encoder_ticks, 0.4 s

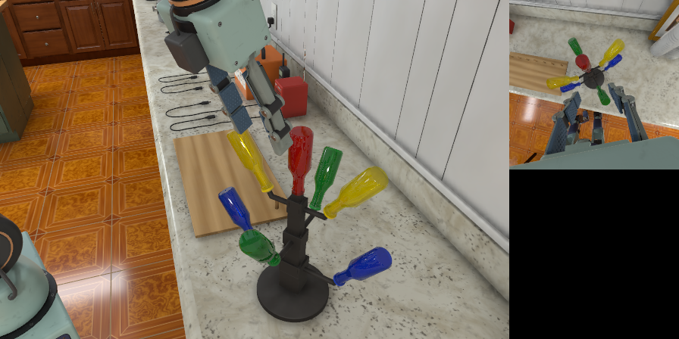R joints -16 -13 -47 97 2 73 -34, 382 -221 434, 37 0 -93, 3 -100 1, 65. Torso joints 419. Base. Camera 101 -559 680, 51 64 -58, 77 -64 -2
1863,1898,1514,3156,2066,2879,1665,65,419,0,0,2048

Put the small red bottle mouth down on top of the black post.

1865,1895,1515,3157,2064,2883,1664,65,419,0,0,2048
